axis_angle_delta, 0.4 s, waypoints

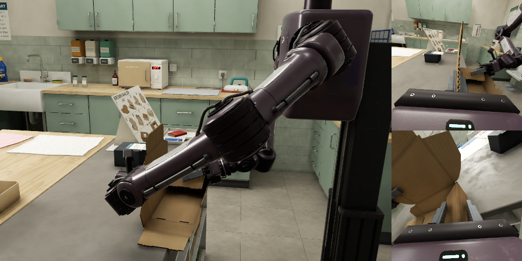R 415 -85 54, 93 18 -33, 1 -89 -46, 47. L 503 89 144, 0 -100 -7, -100 0 0, 3. Base. Camera 241 996 517, 13 -96 -26, -99 -14 2

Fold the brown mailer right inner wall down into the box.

right position: -1.2 0.1 -0.4; rotation: -0.17 0.95 0.28 7.1; gripper: 5.0
left position: -0.5 -0.4 -1.0; rotation: 0.18 0.75 0.63 1.3; gripper: 0.0
